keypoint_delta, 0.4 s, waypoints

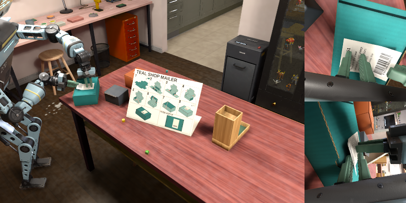R -539 906 1495, 95 30 8, 29 -96 4, 12. L -457 913 1498, 1 100 0, -100 1 -9, 18. Base. Camera 1006, -2 58 82, 100 3 0

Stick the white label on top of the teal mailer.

R487464481476543496494531497 L490497499505500501496500501 B500500500
